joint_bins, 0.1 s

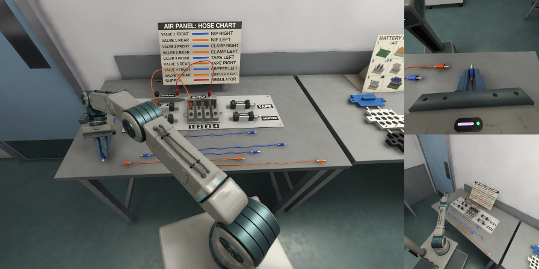R joints -28 71 11 41 18 102 43, 513 395 35, -69 10 -72, 17 99 -2, 13. Torso joints 499. Base. Camera -2 128 655, 61 -19 -77, -30 -96 0

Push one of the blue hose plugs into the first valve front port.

128 113 128 141 127 124 129 1 128 128 128 128
